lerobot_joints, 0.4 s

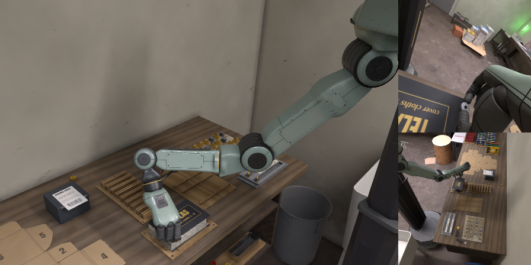R joints -55 37 53 33 -107 -114, 311 499 49, 0 0 -100, -99 10 0, 5, tips 23 38 128, 25 71 130, 8 53 85, -13 48 76. Torso joints 756. Base. Camera -426 928 899, 71 -52 -48, -57 -82 3
{"j1.pos": -55.0, "j2.pos": 37.5, "j3.pos": 52.8, "j4.pos": 33.1, "j5.pos": -107.4, "j6.pos": -113.9, "grip.pos": 4, "thumb_x.pos": 22.6, "thumb_y.pos": 37.8, "thumb_z.pos": 127.9, "index_x.pos": 24.7, "index_y.pos": 71.3, "index_z.pos": 129.8, "middle_x.pos": 8.3, "middle_y.pos": 52.8, "middle_z.pos": 84.8, "ring_x.pos": -13.3, "ring_y.pos": 48.3, "ring_z.pos": 75.7, "t1.pos": 756.4, "forward.pos": 0.0, "left.pos": 0.0, "turn_left.pos": 0.0}

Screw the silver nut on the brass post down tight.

{"j1.pos": -52.0, "j2.pos": 25.0, "j3.pos": 74.1, "j4.pos": 36.8, "j5.pos": -95.3, "j6.pos": -82.0, "grip.pos": 0, "thumb_x.pos": 23.5, "thumb_y.pos": 46.2, "thumb_z.pos": 124.9, "index_x.pos": 25.9, "index_y.pos": 61.9, "index_z.pos": 125.9, "middle_x.pos": 8.4, "middle_y.pos": 52.9, "middle_z.pos": 78.0, "ring_x.pos": -13.3, "ring_y.pos": 49.4, "ring_z.pos": 70.6, "t1.pos": 756.4, "forward.pos": 0.0, "left.pos": 0.0, "turn_left.pos": 0.0}
